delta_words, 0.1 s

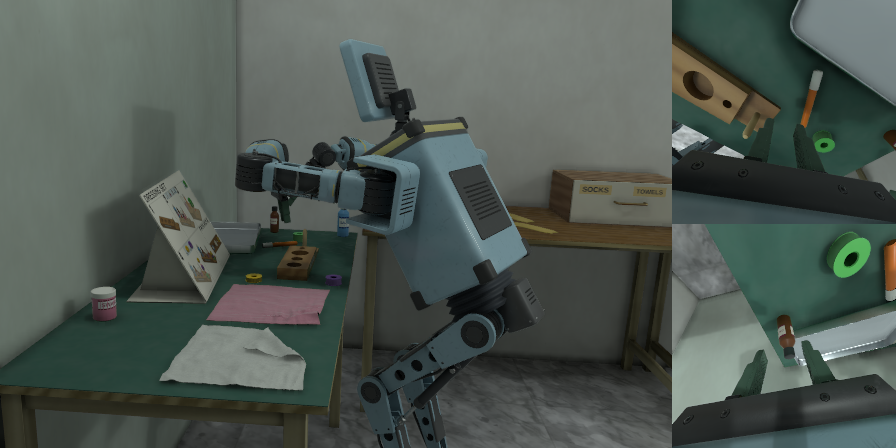R -150 415 2192, -55 83 4, -7 0 -100, 49. L -151 428 1950, 17 99 2, -33 4 94, 29. Base. Camera 1316, 1 22 98, 100 -3 0

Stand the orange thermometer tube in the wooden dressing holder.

R right 0 L left 17 down 17 away 9 tipaway 4 ccw 2 tipright 7 open 7 B500500500
